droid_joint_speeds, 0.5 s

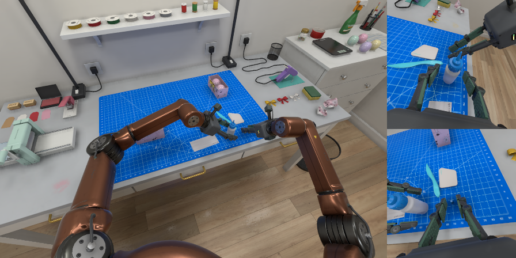R joints 77 29 -36 59 -112 66 -19, 842 30 783, 40 49 -77, 77 -63 0, 30. L joints 62 55 -37 88 -99 52 -14, 773 104 802, 51 -57 -64, -74 -67 0, 71. Torso joints 200. Camera 223 33 1488, 55 27 -79, 44 -90 0

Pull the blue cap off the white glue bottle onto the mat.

[0.12, 0.20, 0.10, 0.26, 0.09, 0.29, 0.16, 0.63, -0.12, 0.37, 0.21, 0.32, 0.24, 0.11, 0.04, 0.45, 0.001]
